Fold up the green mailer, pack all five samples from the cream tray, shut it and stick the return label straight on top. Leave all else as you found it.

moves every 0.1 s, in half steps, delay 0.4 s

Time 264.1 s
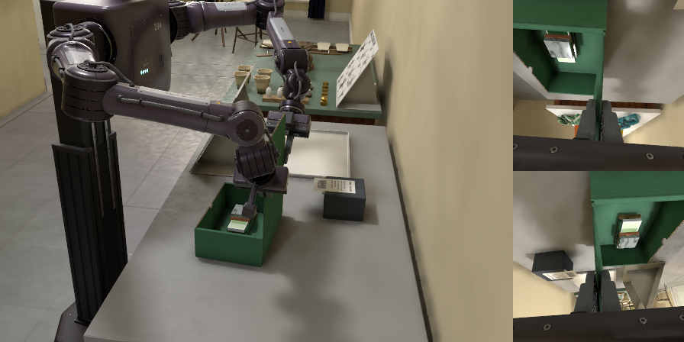C526 R509646524514571569402500520007e425575487 L519646568481570431596500474007e510571685

R484498453
R490494447498500500525
R515470467494500500500
R548442492492500501500
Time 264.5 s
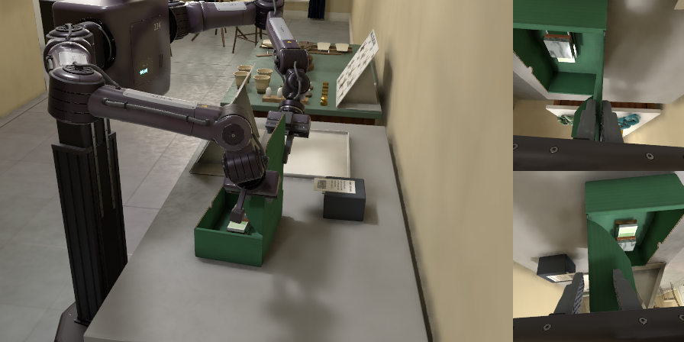C526 R505646519516570569403500523038e420576485 L519646568482570431597500474007e510571685

R567426507488500503500e575444538
R571422514486500503500e580432552
R569426533486500503500e575442554
R563438557486500503500e563454553
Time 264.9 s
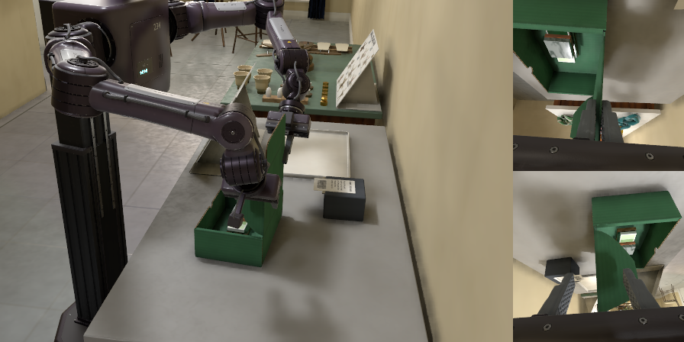C526 R506642509516572567403500523063e422573486 L519646568482571432597500474007e510571685

R551454580486500503500e550468546
R540466593486500503500e539480537
R526476602486500503500
R515480607488500501500
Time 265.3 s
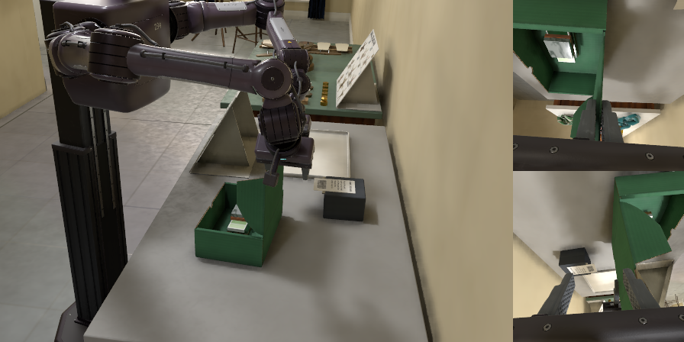C526 R522626514514579560403500523063e437560495 L519646568482571432597500474007e510571684

R507482610488500501500
R503484606488500503500
R500486598488500503500
R497490583490500501500
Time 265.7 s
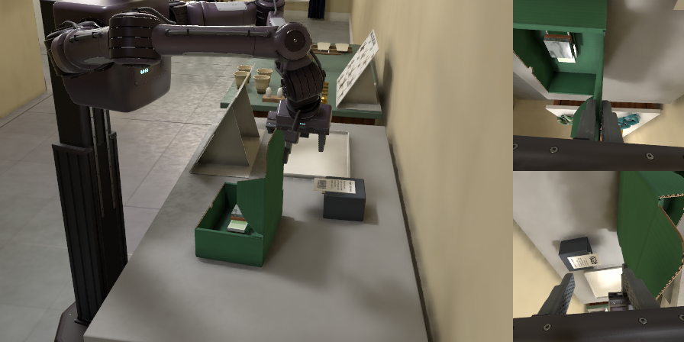C526 R531619535512585552403500523063e444554502 L519646568482570431597500474007e510571685

R482494552
R468498521
R458502507e482504479
R454508506e480504478
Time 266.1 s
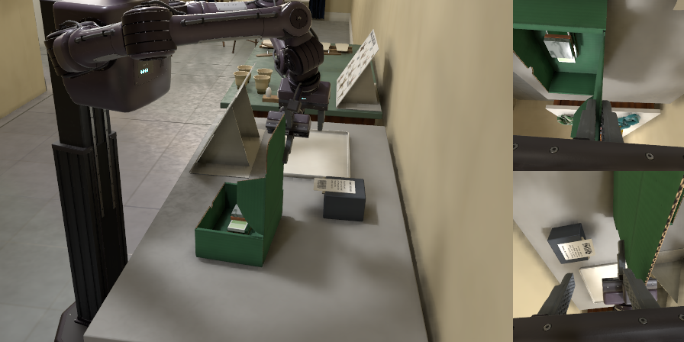C526 R532616557510589544403500523063e450553508 L519646568482570431597500474007e510571685

R454516508
R454526508500500502500
R458540507 L504498500
R466548507
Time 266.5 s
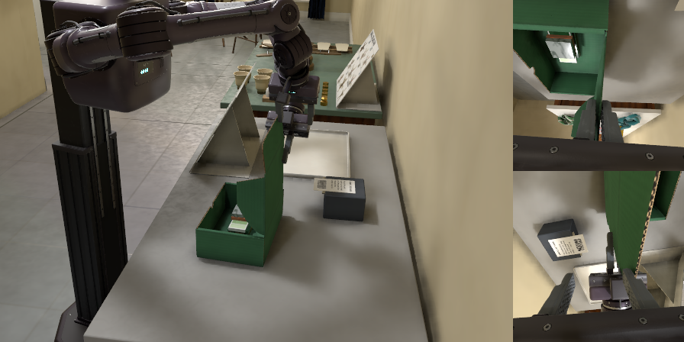C526 R527616562511590543403500523062e448553506 L519646568481570432596500474007e510571685

R476552504498500498500
R484550501498502496500
R488542499498502494500
R492532499497502492500
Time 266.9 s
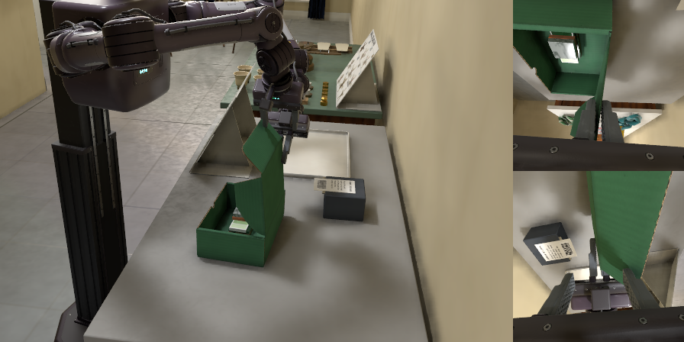C526 R518620564510590543403500523063e443556501 L518646568481571432596500473007e510571684

R494520498
hold
hold
L500498506500494500514
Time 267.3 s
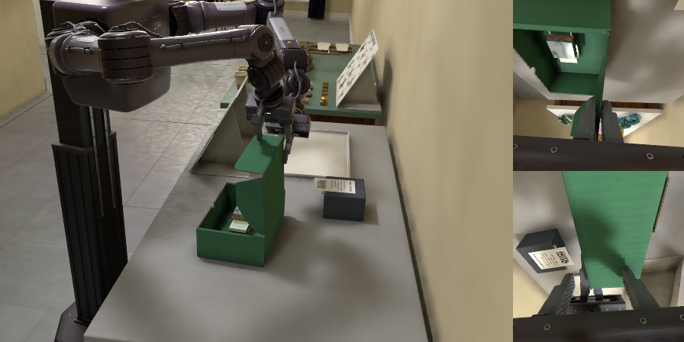C526 R514630565513590542403503525062e441561497 L519646568481570432596500473007e510571684

L501498512500492500526
L498500522
L494500529500498502531
L495500537
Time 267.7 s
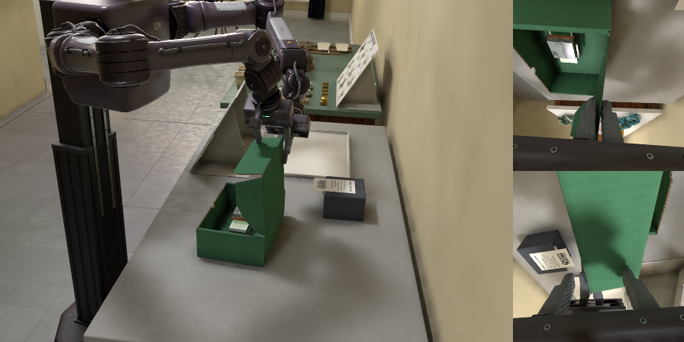C526 R514631565515590542403504525062e440562497 L519646568482571431596499474007e510571684

L501498542
L506498552
L513504555502500500462e482494530
L533530533510506505500e509492481
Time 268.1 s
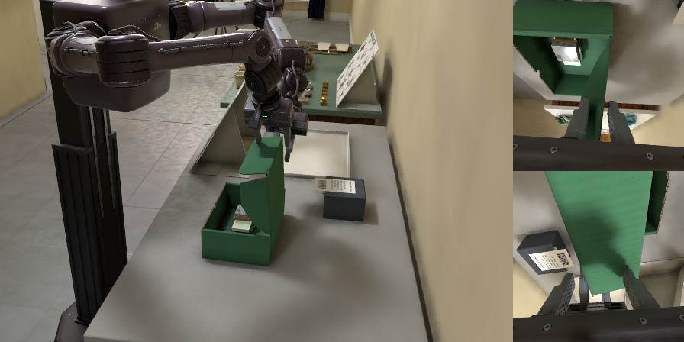C526 R514632565515590542403504525063e440562497 L519646573484570431597500477031e508572689

L549558506519514511500
L543578484525516514500
L524588476529514514500
L504588474529514512500
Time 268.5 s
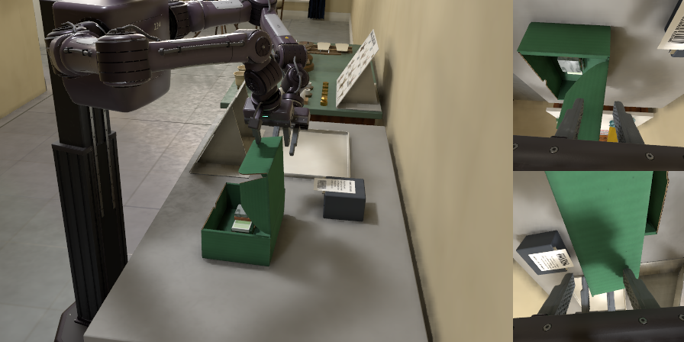C526 R514632565514590542403504525063e440562497 L521647584483571432597501476038e504571697

R494502498 L490584473527514510500
R484508501498502494500 L480566472517508507500
R470516504497504492500 L476546474
R455526510497506490500 L483522487
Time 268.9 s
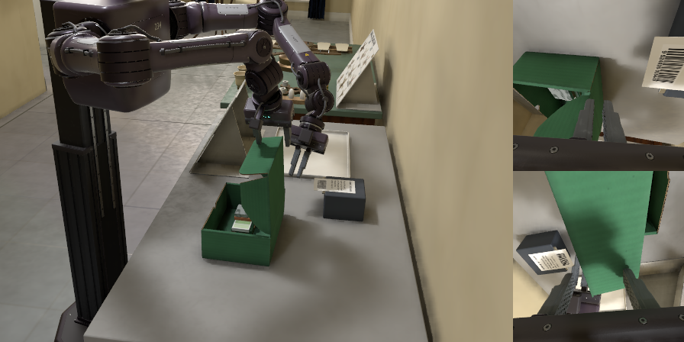C526 R514632565514590542403504525063e440562497 L530663581469579447593515468011e512573677

R447534512497506488500
R447540512497506484500
R449548512497508484500
R457554510495510482500
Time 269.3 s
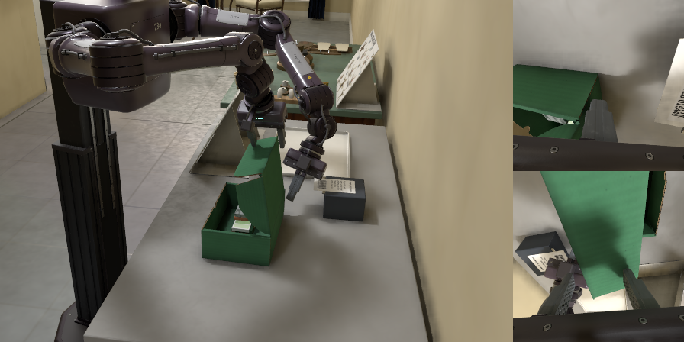C526 R510634566519589541404508527063e437564495 L526679575461583460590525464000e513579658

R464556507494510480500 L498500500
R472554504494510478500
R478550504494510478500
R486544501497508482500
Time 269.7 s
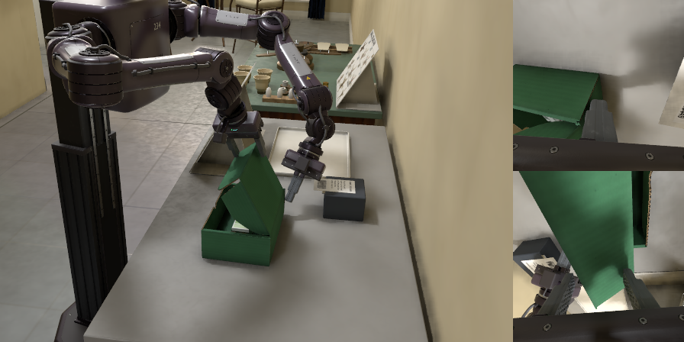C526 R498643568531588537407519532063e428569489 L526678575462583459590524464000e513580658

R492542501497506488497
R496544500498502498500
R496544500501496508500e510514505
R498542502503494512500e517506507 L498500502e499494492
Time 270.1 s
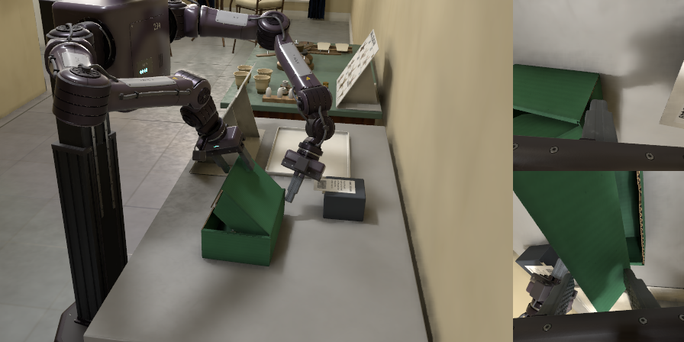C526 R492653569546583531414534538064e422577486 L525679574462583459590524464000e513580658

R496534504503492516518 Le501496492
R487522511506490524500
R481514518506488528500
R483512515507486532500
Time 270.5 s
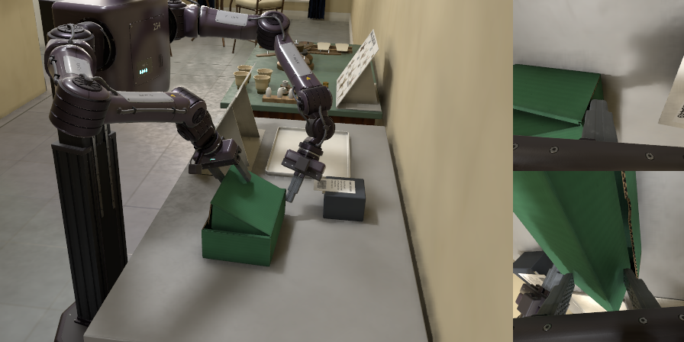C526 R491662569546583531413533537063e421582486 L526679574462583459590524464000e513580658

R486514505507484534500
R494514496509486531500
R496514494508486529500
R496512496504488522500
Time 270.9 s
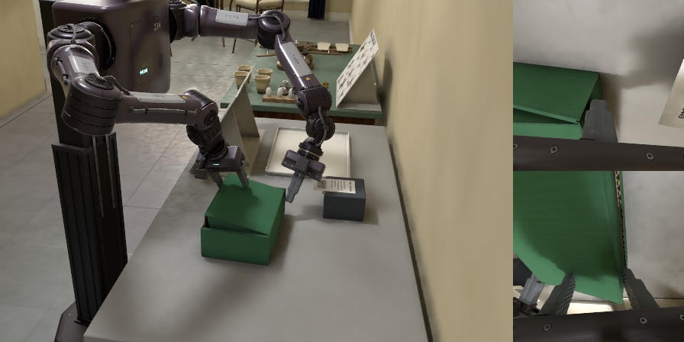C526 R488666572528588538406517530067e426582488 L526679574462583459590524464000e513579658

R498510498501492514500
R498514500501498510500
R498514500500500506500
hold
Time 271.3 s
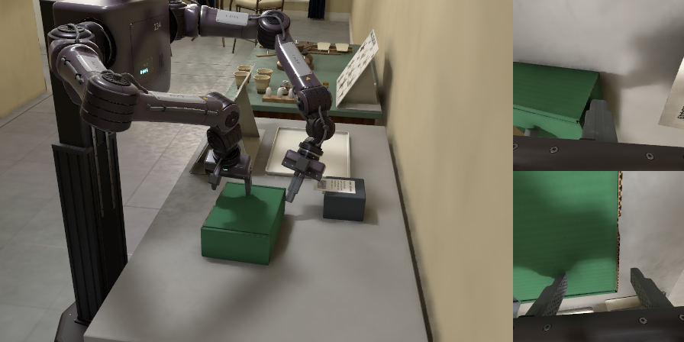C526 R487669571504589545402494520081e433581491 L526679575462583459590524464000e513579658

hold
hold
hold
hold
hold
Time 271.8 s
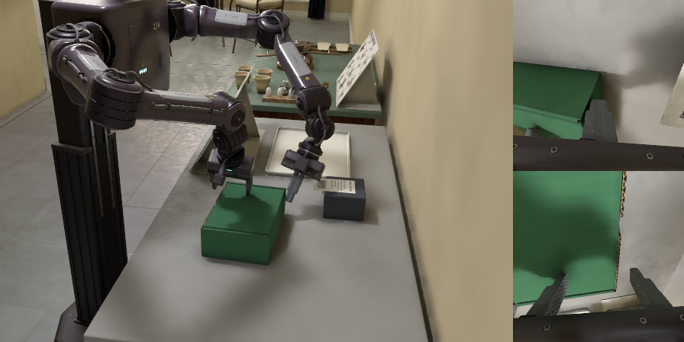C526 R487669571500589545402491518080e435581493 L525679574462583459590524464000e513579658

L502500500
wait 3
R496488502 L507474511
R498462504498500502460 L514448525502500498528
R511444511495502492460e508468499 L520434545505498494500
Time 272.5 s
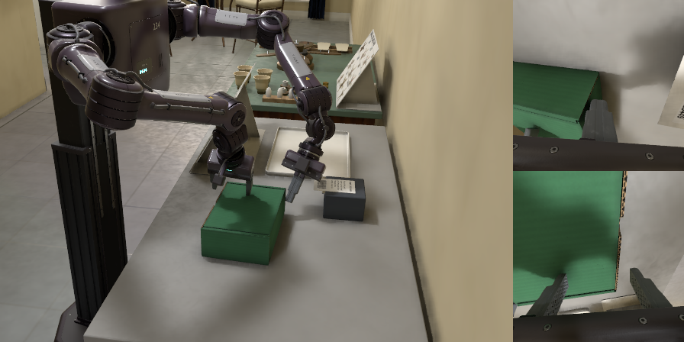C526 R487669571500589545402491518080e435581493 L526679574462583459590524464000e513580657

R520442520491504483460 L519432567511496491500
R530454528488504475460 L521440589521496484500e494434545
R538466529485504469460 L522454599526496478500e489436535
R542476529483506465467 L524460602530494475500
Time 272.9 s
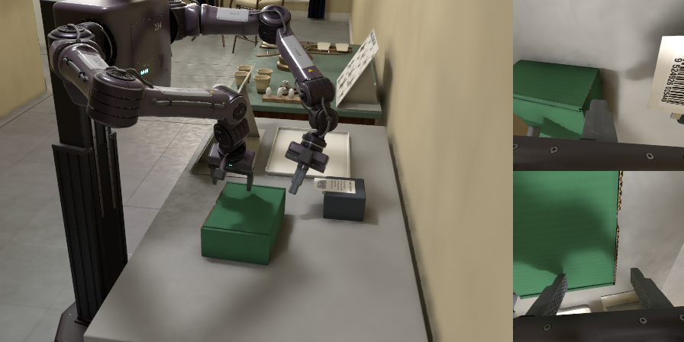C526 R488664571500590545402491518082e435580492 L529672578463584460591523465000e514576661

R544482528483506465500 L523462605530492475500e483462541
R546486528483506467500 L523460605530494475500e483468538
R546492526483506465500 L522460601530494477500e485476533
R546500524483506465500 L519464585524494480500e488488527
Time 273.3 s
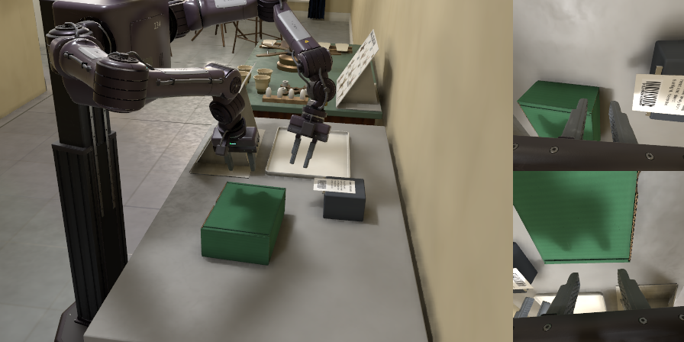C526 R496655577520592535403513521043e438573494 L534660597477593473595515471028e512562672

R546506522483506465500 L513474563519496486500
R548510522485506465500 L507486534511498493500
R548516520485506467500
R547518516483506465500
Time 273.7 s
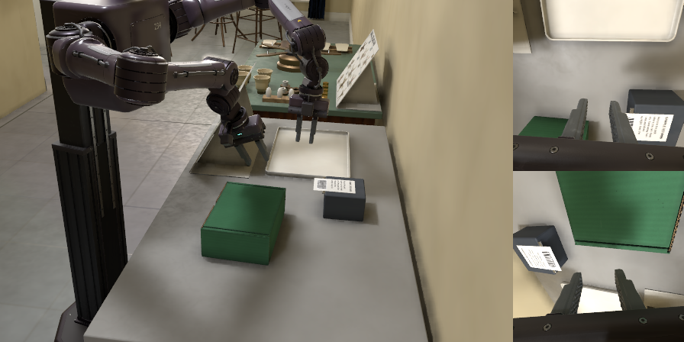C526 R506652583545587522411540522042e446572500 L539651619495600493598503479028e507554683

R545518514483506465500
R543522511483506465500e532514552
R543524509483506465500e535506557
R543524505483506465500e533502566
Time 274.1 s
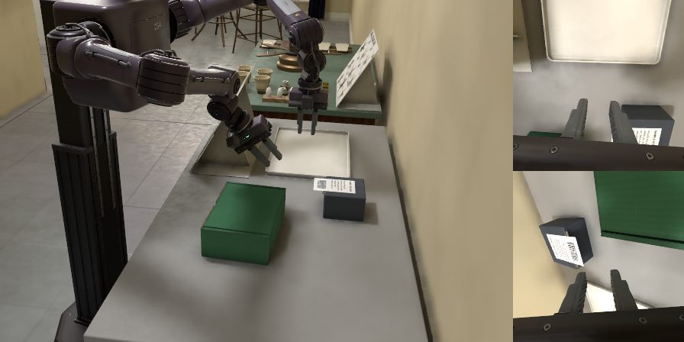C526 R518655588566575510425564520031e455575510 L541649625500600499598500480028e506553686

R540526499485506467500e532498572
R536528495485506469500e530504574
R532524495486504471500
R518514497493502483500
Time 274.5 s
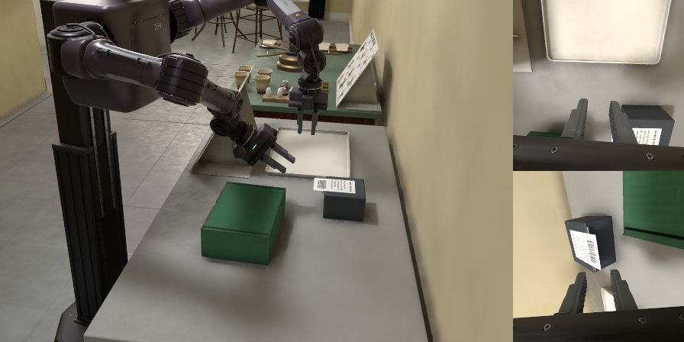C526 R528660591583555497445583513031e462579521 L541649625500600500598500480028e506553686

hold
hold
hold
hold
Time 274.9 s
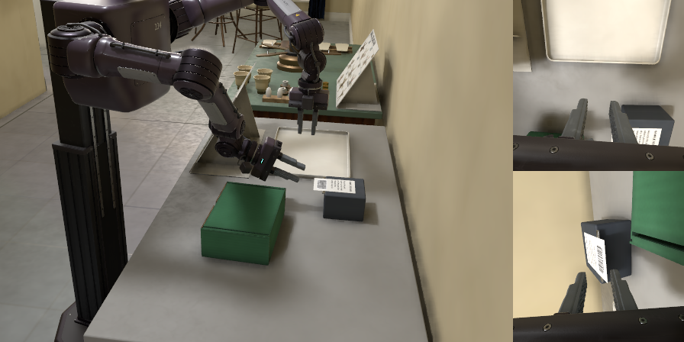C526 R536666590593535489465594505031e469580537 L541649625500600500598500480028e506553686

hold
L496498500
hold
L496498498
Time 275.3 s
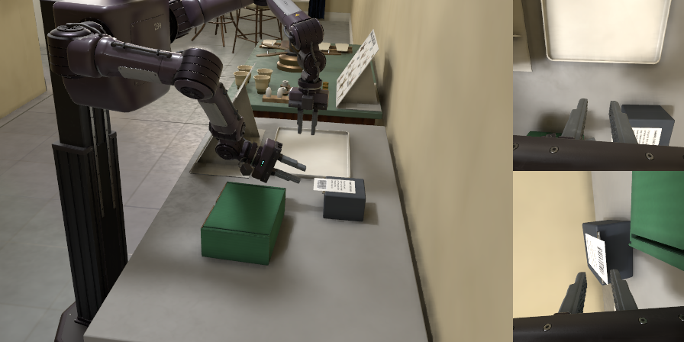C526 R536666590593534489466594505031e469580538 L540649625500600500598500480028e506553686

hold
hold
R516504497
R532510493498498498500
R536514495
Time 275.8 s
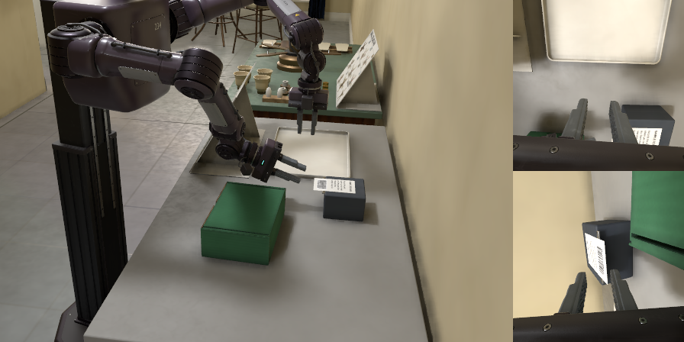C526 R536666590593535489466594505031e469580538 L540649625500600500598500480028e506553686

R534512495
R528510496
R522508494
R512504497
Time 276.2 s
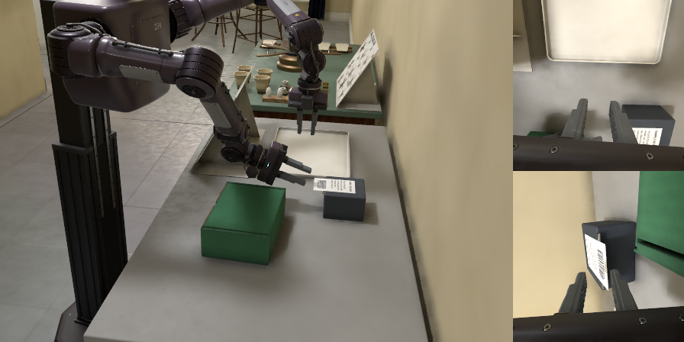C526 R541668589594534490467594504031e469580540 L540649625500600500598500480028e506553686

hold
hold
R498498500500500500470
hold
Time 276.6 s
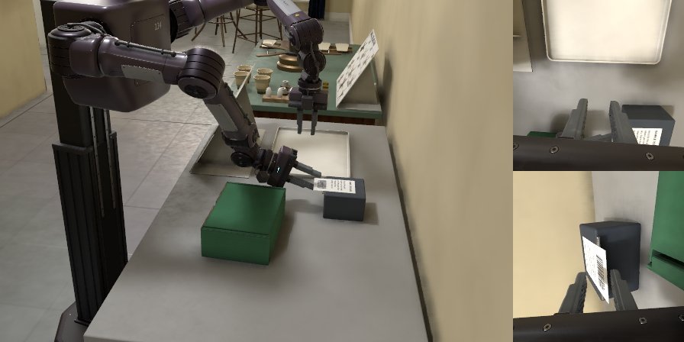C526 R547670588594534489467594504031e470581543 L540649625500600500598500480028e506553686

hold
hold
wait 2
R496500498
hold
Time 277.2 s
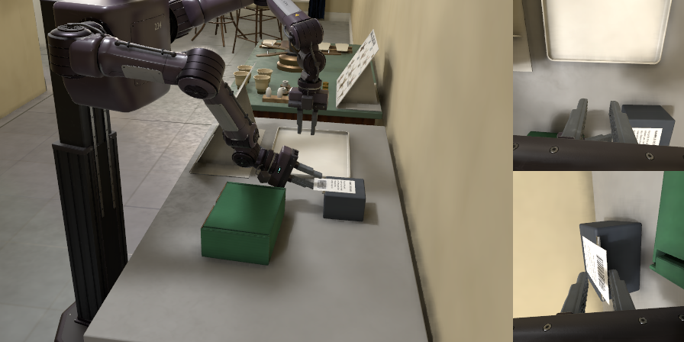C526 R548670589594534490466594504020e470582544 L540649625500600500598500480028e506553686

hold
R496486498
R496472498
R496460498
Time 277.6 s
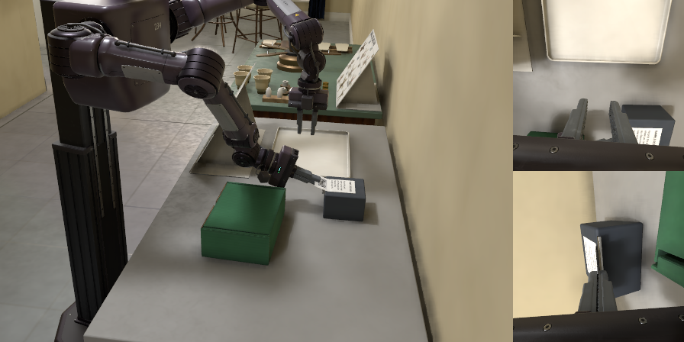C526 R548670589594533490467594504000e470582544 L540649625500600500598500480028e506553686

R496454498
R494442496
R485436491
R460450475500502500500
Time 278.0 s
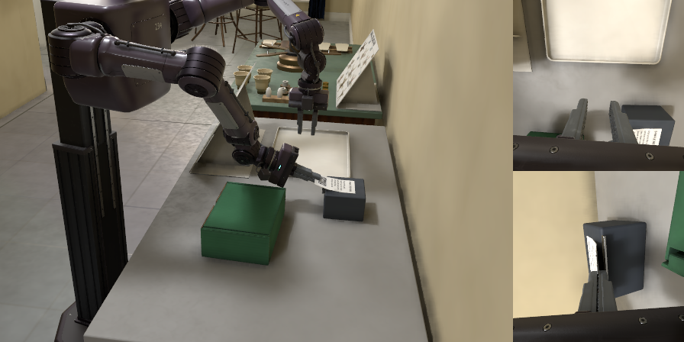C526 R548667589594534490466594504000e470580542 L540649625499600500598500480028e506553686

R430472459
R411488447500504500500
R403496442
R401500442500504498500
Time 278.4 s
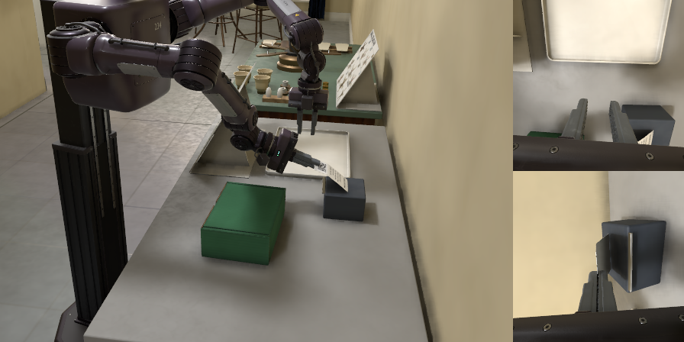C526 R546656588593534490466594504000e468574535 L540649625500600500598500480028e506553686

R401502442500504498500
R401502442500504500500
R401500440500504500500
R399500440500504500500e494474496
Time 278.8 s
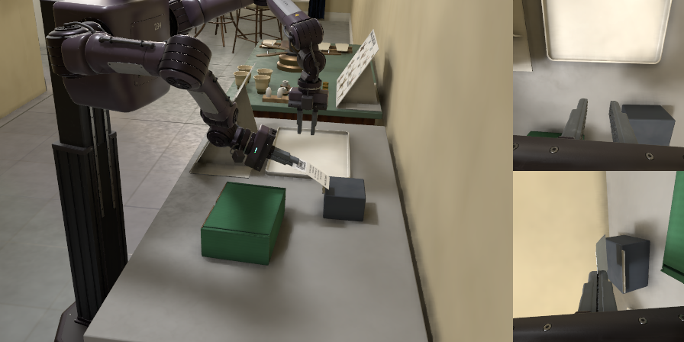C526 R529652577593535488466594505000e463569523 L540649625500600500598500480028e506553686

R405502442500504500500e491504483
R422500452e486524471
R441500465500504498500e485530469
R466502481e491524483
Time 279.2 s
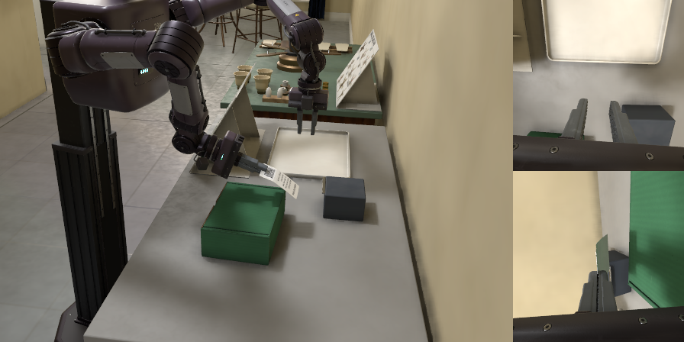C526 R507652565593534486466594506000e460562519 L540649625500600500598500480028e506553686

R487502493500502500500e497508492
Re500500498
hold
hold
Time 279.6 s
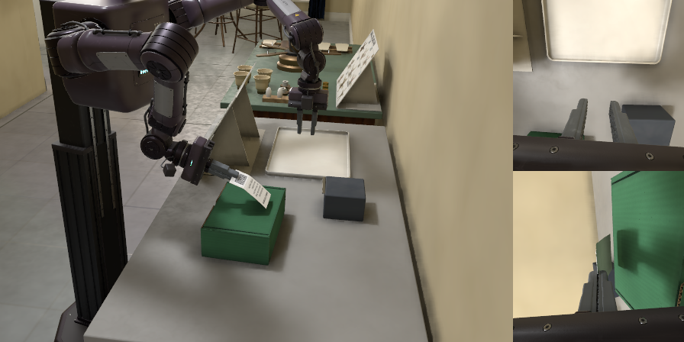C526 R490652555593534484467594506000e458564514 L540649625500600500598500480028e506553686

hold
hold
R498498498
R498498496
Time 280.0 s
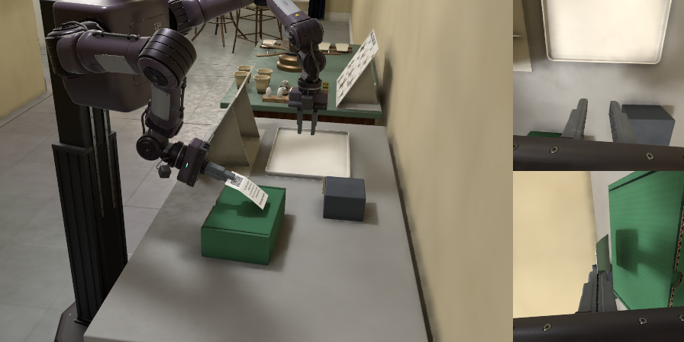C526 R489652554593534484466594507000e457566513 L540649625500600500598500480028e506553686

hold
hold
hold
R498522500500502500500e506526505 L482502479
